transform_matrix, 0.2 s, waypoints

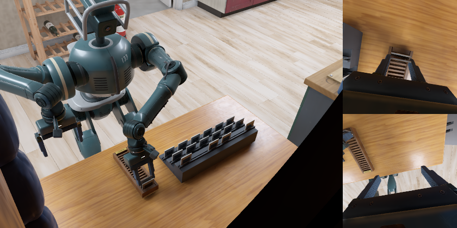R 394 -326 1005, 0 0 -100, 0 -100 0, 110. L 548 -102 828, 34 -1 -94, 0 -100 1, 49. Base. Camera 1162 -457 1772, -60 45 -66, 58 82 3
right matrix: 1.000 0.000 0.000 0.394 0.000 -1.000 0.000 -0.326 0.000 0.000 -1.000 1.005; gripper: 0.110
left matrix: 0.940 0.001 0.342 0.548 0.004 -1.000 -0.007 -0.102 0.342 0.008 -0.940 0.828; gripper: 0.049
base: 0.000 0.000 0.000

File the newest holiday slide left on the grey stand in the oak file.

left matrix: 0.940 0.001 0.342 0.548 0.003 -1.000 -0.007 -0.102 0.342 0.008 -0.940 0.821; gripper: 0.044
